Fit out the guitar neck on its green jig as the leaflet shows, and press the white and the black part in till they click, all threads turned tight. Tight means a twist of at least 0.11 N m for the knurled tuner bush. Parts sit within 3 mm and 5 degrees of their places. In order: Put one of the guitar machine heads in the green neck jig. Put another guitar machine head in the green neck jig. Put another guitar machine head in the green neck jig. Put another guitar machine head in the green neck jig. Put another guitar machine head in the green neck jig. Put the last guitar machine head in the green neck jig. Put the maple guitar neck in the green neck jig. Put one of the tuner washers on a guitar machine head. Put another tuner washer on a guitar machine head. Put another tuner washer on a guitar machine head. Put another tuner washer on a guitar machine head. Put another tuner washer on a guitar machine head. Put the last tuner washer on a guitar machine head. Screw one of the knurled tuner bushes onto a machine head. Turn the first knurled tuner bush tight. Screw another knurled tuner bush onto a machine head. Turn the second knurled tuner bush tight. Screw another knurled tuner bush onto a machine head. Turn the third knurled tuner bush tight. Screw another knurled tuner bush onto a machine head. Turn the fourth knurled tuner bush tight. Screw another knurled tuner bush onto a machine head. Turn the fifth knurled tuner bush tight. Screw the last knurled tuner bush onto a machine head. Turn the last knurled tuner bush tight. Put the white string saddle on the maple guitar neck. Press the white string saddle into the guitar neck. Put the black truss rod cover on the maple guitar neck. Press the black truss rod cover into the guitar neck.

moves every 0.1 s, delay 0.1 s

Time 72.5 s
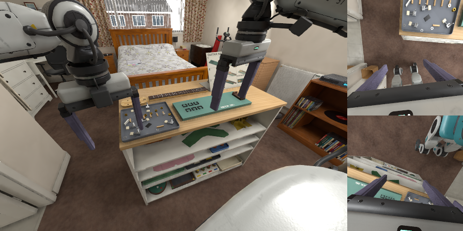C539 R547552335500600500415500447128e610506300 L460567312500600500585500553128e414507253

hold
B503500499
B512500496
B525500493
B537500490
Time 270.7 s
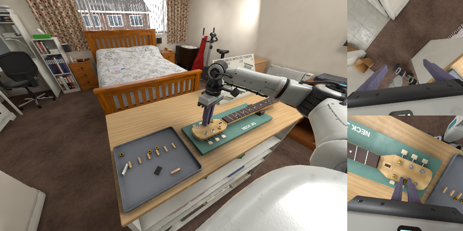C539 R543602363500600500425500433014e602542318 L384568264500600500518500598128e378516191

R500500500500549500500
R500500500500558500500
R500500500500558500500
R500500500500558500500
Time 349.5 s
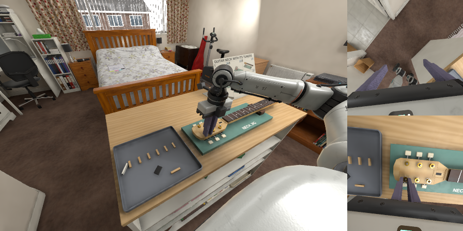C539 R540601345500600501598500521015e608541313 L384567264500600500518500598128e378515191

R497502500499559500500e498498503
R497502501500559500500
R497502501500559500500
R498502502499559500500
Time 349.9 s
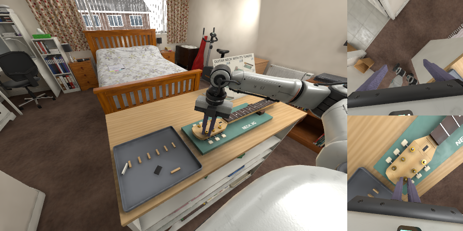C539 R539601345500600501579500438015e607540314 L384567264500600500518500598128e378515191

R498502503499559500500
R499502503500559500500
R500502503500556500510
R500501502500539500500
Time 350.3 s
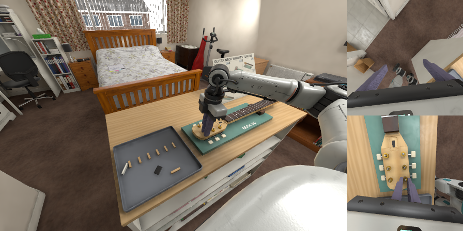C539 R538601347500600500505500400015e606541315 L384567264500600500518500598128e378515191

R501501501500517500500
R503501500500485500500
R506501499500457500500
R504500500500444501500
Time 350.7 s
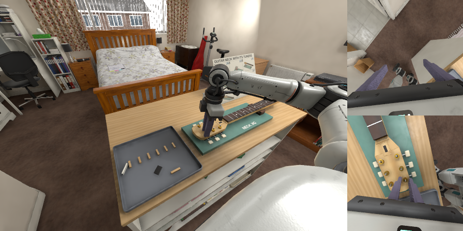C539 R540601347500600500521500402025e607541314 L384567264500600500518500598128e378515191

R501500500500442500500e503495499
R500500500500442500500
R500499500500441500500
R501500500500441500500
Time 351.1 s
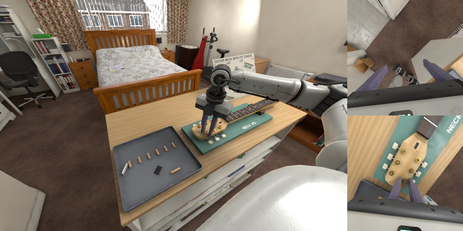C539 R540601347500600500588500453025e607540313 L384567264500600500518500598128e378515191

R500500500500442500500
R500500500500442500500
R500500500500442500500
R500500500500442500500
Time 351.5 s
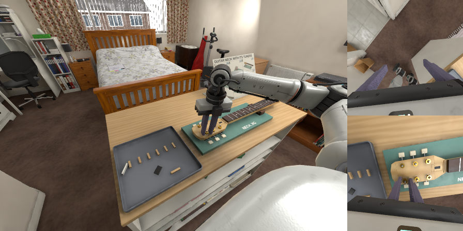C539 R540601347500600500592500538025e607541313 L384567264500600500518500598128e378515191

R500500500500442500500
R500500500500442500500
R500500500500442500500
R500500500500441500500
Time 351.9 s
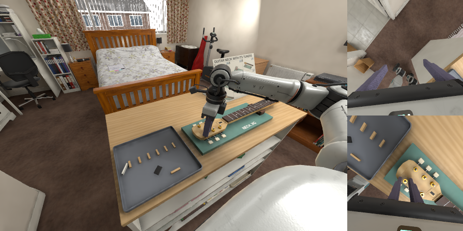C539 R540601346500600500530500595025e607541313 L384567264500600500518500598128e378515191

R500500500500441500500e501497500
R500500500500442500500
R500499500500442500500
R500500500500442500500
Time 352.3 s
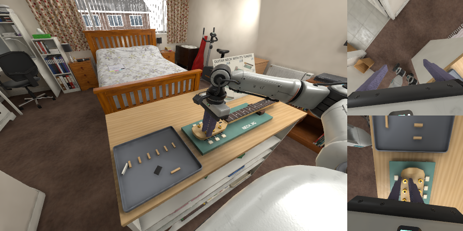C539 R540601346500600500445500584025e607540313 L384567264500600500518500598128e378515191

R500500500500442500500
R500500500500442500500
R500500500500442500500
R500500500500442500500
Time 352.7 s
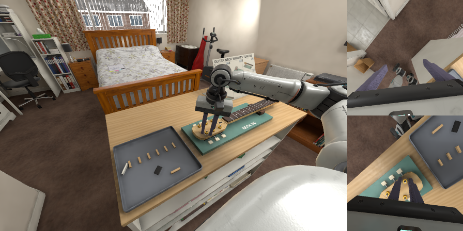C539 R540601346500600500401500511025e607541313 L384567264500600500518500598128e378515191

R500500500500442499500
R500500500500442499500e499497502
R500500500500445500475
R500499501500461500500
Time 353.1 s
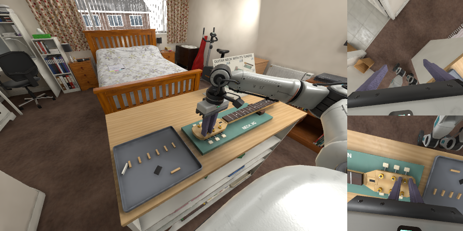C539 R540601347500600500426500432025e607540313 L384567264500600500518500598128e378515191

R500500500500479500500
R500500500500492500500
hold
hold
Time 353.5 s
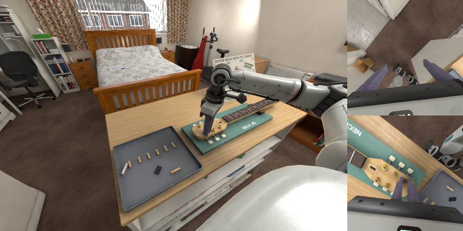C539 R540601347500600500440500420015e607540313 L384567264500600500518500598128e378515191

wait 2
R500500500500524500500
R500501500500549500500
R500501500500557500500
R500501500500558500500
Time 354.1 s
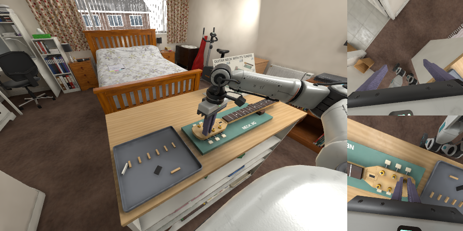C539 R540601347500600500411500455015e607541313 L384567264500600500518500598128e378515191

R500501500500558500500
R500501500500558500500
R500501500500558500500
R500501500500559500500e501497500
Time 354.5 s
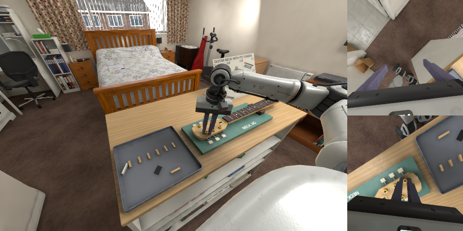C539 R540601347500600500408500540015e607541314 L384567264500600500518500598128e378515191

R500501500500559500500
R500501500500558500500
R500501500500558500500
R500501500500558500500
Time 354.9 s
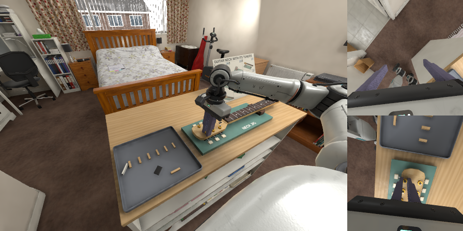C539 R540601347500600500472500596015e607541314 L384568264500600500518500598128e378515191

R500501500500558500500
R500501500500558500500
R500501500500558500500
R500501500500559500500
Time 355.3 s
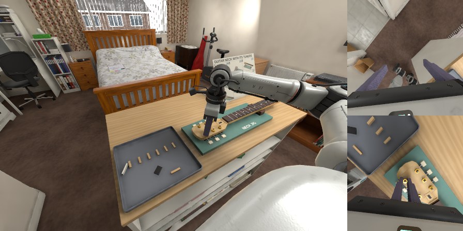C539 R540601347500600500556500583015e607541314 L384568264500600500518500598128e378515191

R500501500500559500500
R500501500500558500500e501498500
R500501500500558500500
R500501500500558500500
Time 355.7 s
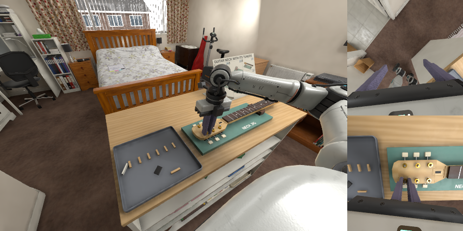C539 R540601347500600500600500510015e607541314 L384567264500600500518500598128e378515191

R500501500500558500500
R500501500500558500500
R500501500500558500500
R500501500500558500500
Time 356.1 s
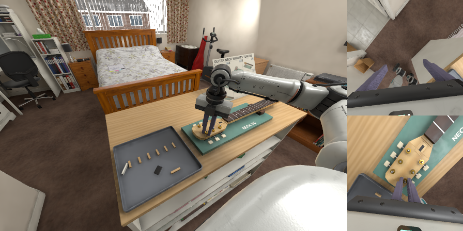C539 R540601347500600500571500430015e607541313 L384567264500600500518500598128e378515191

R500501500500559500500e501497500
R500501500500555500510
R500501500500539500509
hold
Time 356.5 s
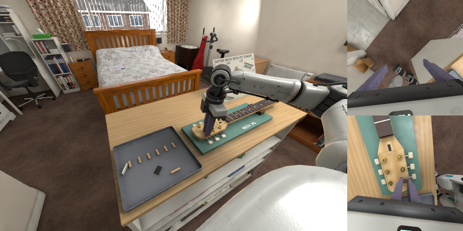C539 R540601347500600500497500400015e607541313 L384567264500600500518500598128e378515191

R500501500500484500500
R500499500500456500500
R500499500500444500500
R500500500500442500500
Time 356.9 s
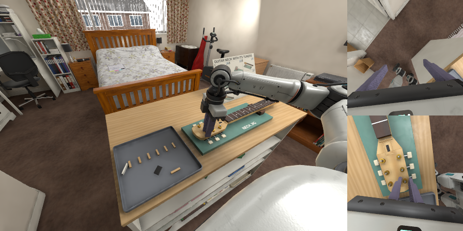C539 R540601347500600500531500405024e607541313 L384567264500600500518500598128e378515191

R500500500500442500500
R500500500500442500500
R500500500500442500500
R500500500500441500500e501498500
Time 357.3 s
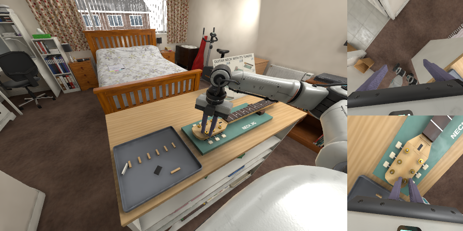C539 R540601346500600500593500463024e607541313 L384567264500600500518500598128e378515191

R500500500500441500500
R500500500500442500500
R500500500500442500500
R500500500500442501500
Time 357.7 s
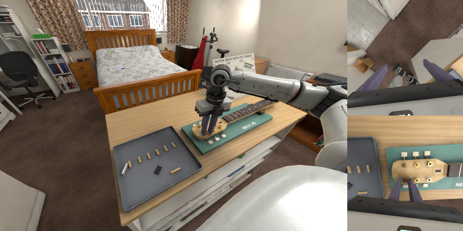C539 R540601346500600500588500548024e607541314 L384567264500600500518500598128e378515191

R500500500500442500500
R500500500500442500500
R500500500500442500500e501497500
R500500501500442500500
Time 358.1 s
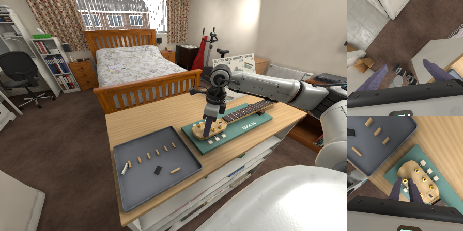C539 R540601346500600500519500598024e607541313 L384567264500600500518500598128e378515191

R500500500500442500500
R500501500500442500500
R500500500500441500500
R500499500500441500500
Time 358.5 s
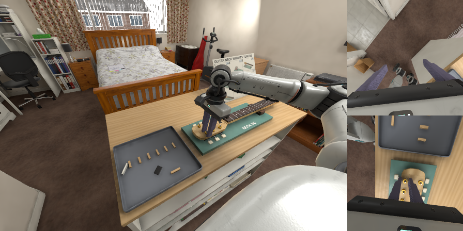C539 R540602347500600500437500577024e607541313 L384567264500600500518500598128e378515191

R500500500500442500500
R500500500500442500500
R500500500500442500500
R500500500500442499500e501496501
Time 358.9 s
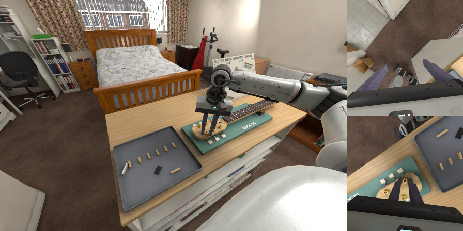C539 R540601347500600500400500500024e607541313 L384567264500600500518500598128e378515191

R500500500500442499500
R500500500500445500476
R500501500500461500500
R500500500500479500500
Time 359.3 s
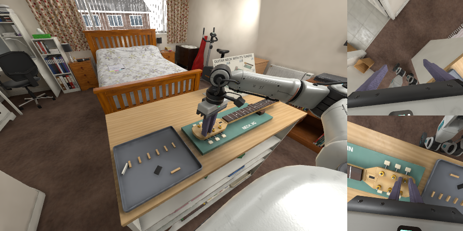C539 R540601346500600500432500427024e607540313 L384567264500600500518500598128e378515191

R500499500500492500500
hold
hold
hold
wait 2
